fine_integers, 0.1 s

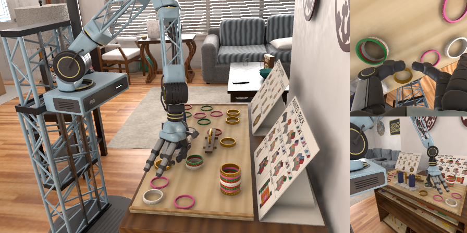R 560 -92 65, -2 -12 -99, -28 -95 12, 14, tips 0 -20 158, 30 124 157, 0 18 161, -30 125 157. Base. Camera 1045 -1046 723, -41 82 -40, 91 41 -7
56037,-9213,6526,29920,-4257,-84,1398,0,-1970,15836,3034,12444,15726,0,1757,16060,-3034,12490,15679,0,0,0

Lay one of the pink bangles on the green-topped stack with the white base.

54035,-12800,5961,30007,-3217,-92,1407,0,-1956,15841,3034,12391,15742,0,1689,16059,-3034,12486,15692,-8,0,1
